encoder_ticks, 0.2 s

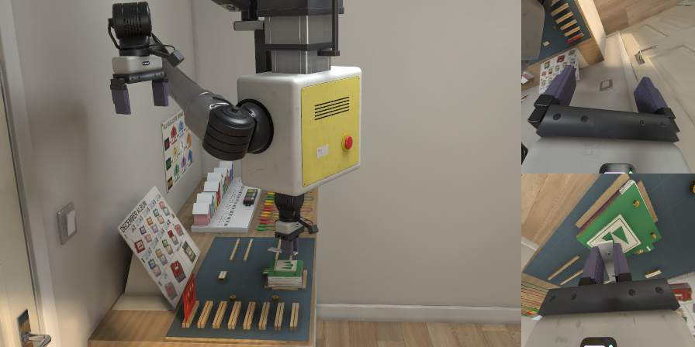R joints 43 52 -108 132 29 -74 91, 200 -205 110, 1 0 -100, -5 100 0, 19. L joints 113 -12 46 137 36 101 40, 140 391 671, -3 -1 -100, -1 100 -1, 94. Torso joints 652. Base. Camera -829 1178 855, 61 -74 -27, -78 -63 -3
2538,2641,814,3544,2374,1205,3085,19,3333,1908,2567,3609,2458,3194,2506,94,652,0,0,2048

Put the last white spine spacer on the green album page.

2544,2575,748,3542,2336,1184,2991,0,3334,1908,2567,3608,2457,3194,2505,94,652,0,0,2048
